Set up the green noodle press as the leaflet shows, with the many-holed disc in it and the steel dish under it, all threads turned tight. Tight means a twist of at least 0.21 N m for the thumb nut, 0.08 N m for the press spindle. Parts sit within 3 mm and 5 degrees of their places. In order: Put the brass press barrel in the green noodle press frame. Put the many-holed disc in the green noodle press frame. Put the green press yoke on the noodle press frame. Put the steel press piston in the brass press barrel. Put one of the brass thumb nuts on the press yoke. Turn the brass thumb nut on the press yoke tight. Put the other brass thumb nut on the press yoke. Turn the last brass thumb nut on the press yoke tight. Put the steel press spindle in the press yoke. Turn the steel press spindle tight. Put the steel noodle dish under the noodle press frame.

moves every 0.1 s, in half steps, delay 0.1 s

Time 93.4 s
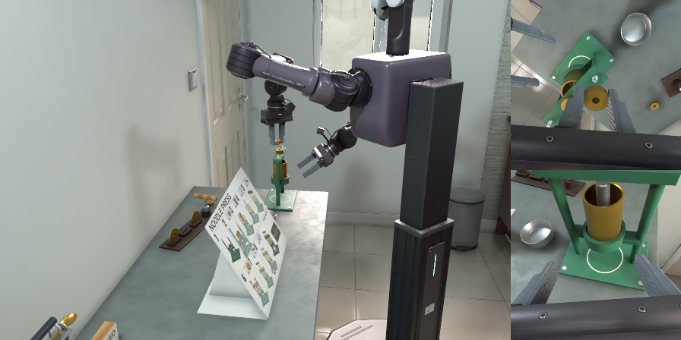C521 R538672690419557491489500599093e642592743 L515638676500600500412500453027e490551608

hold
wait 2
L504498501
hold
L506498499
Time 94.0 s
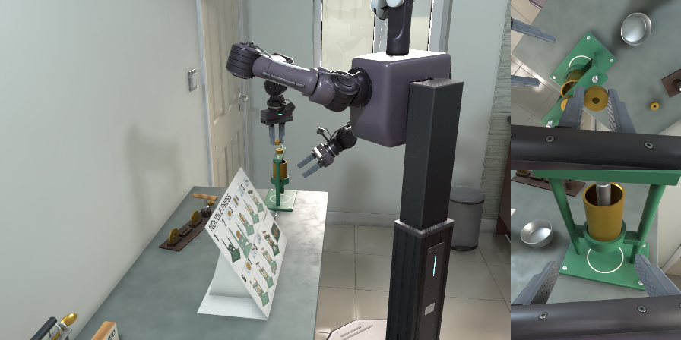C521 R538672690419557491489500599093e642592743 L515638676500600500412500453027e490551609

hold
hold
L501510498
L501522498
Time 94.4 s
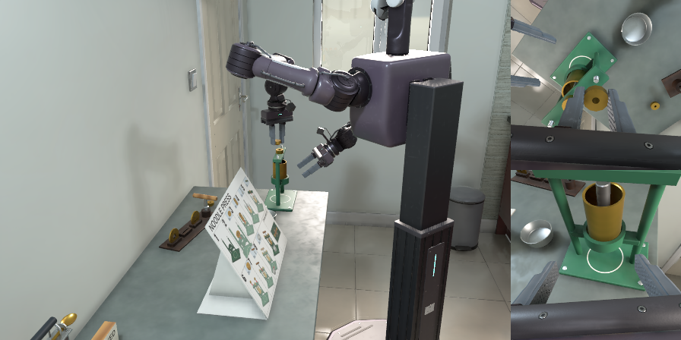C521 R538672690419557491489500599093e642592743 L515638676500600500412500453027e490552609

L504534498502500501500
L504540498
L504532498
L501520498
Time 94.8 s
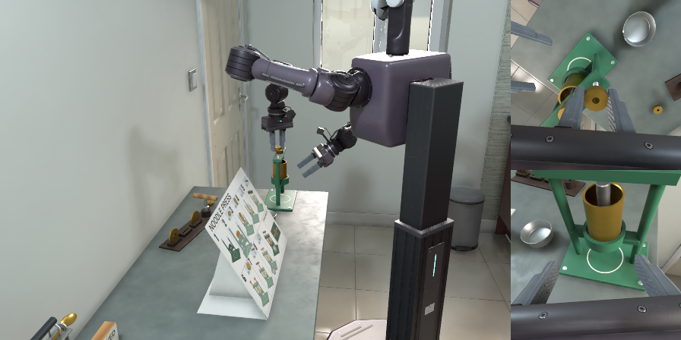C521 R538672690419557491489500599093e642592743 L515647676500600501412500453027e489555610

L503514500
L504512498
L503510500
L503508500
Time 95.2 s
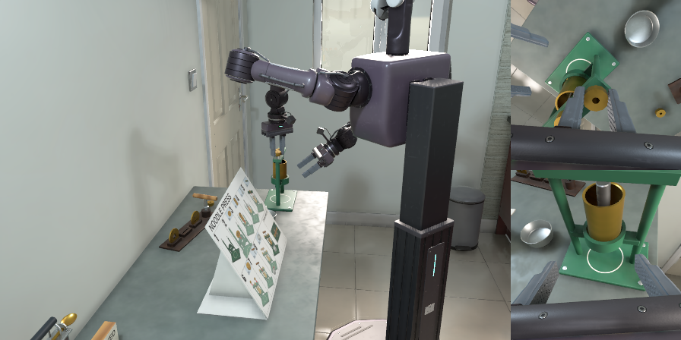C521 R538672690419557491489500599093e642592743 L515650676500600501412500453027e489556611

hold
hold
L501502498499546502500e502490507
L501502498499592502500
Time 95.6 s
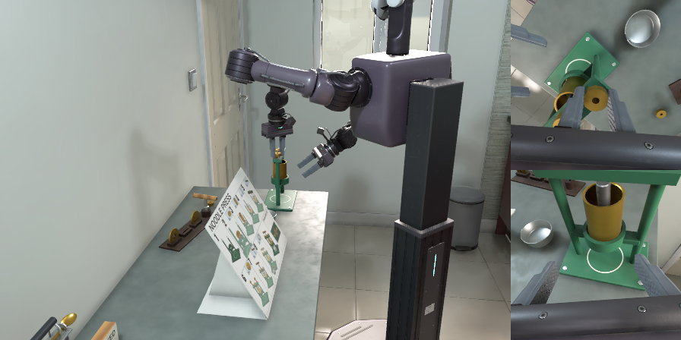C521 R538672690419557491489500599093e642592743 L515651676500600501410500457027e489555612

L501502498499608502500e505486509
L503502500499612502500
L504502498500612503500
L504502498500612503500
